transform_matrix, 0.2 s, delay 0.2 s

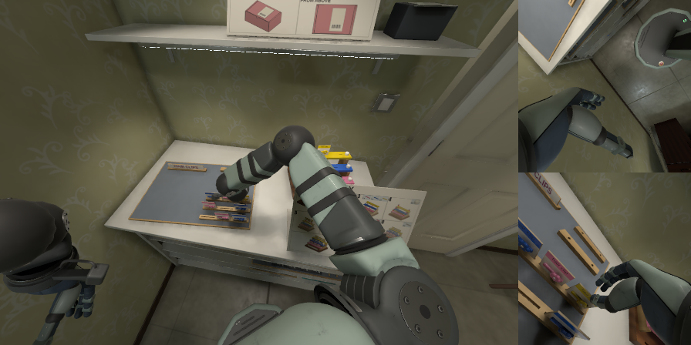R 570 -165 100, 10 -7 -99, 86 -50 12, 15, tips 12 25 105, 20 53 106, 5 53 105, -8 34 56. L 265 250 337, -71 44 -55, -62 0 79, 81, tips 13 10 103, 18 -89 104, 3 -90 105, -11 -90 102. Base. Head -26 47. Camera 126 -34 718, 61 -30 -73, -43 -90 0
right matrix: 0.508 0.855 0.101 0.570 0.861 -0.503 -0.069 -0.165 -0.008 0.123 -0.992 0.100; gripper: 0.015; thumb: 0.012 0.025 0.105; index: 0.020 0.053 0.106; middle: 0.005 0.053 0.105; ring: -0.008 0.034 0.056
left matrix: -0.347 -0.618 -0.706 0.265 -0.896 -0.003 0.444 0.250 -0.276 0.787 -0.552 0.337; gripper: 0.081; thumb: 0.013 0.010 0.103; index: 0.018 -0.089 0.104; middle: 0.003 -0.090 0.105; ring: -0.011 -0.090 0.102
base: 0.000 0.000 0.000
head: -0.449 0.821

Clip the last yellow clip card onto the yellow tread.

right matrix: 0.510 0.854 0.099 0.570 0.860 -0.505 -0.070 -0.165 -0.010 0.121 -0.993 0.082; gripper: 0.014; thumb: 0.012 0.026 0.105; ring: -0.008 0.034 0.055
left matrix: -0.347 -0.617 -0.706 0.265 -0.896 -0.003 0.444 0.250 -0.276 0.787 -0.552 0.337
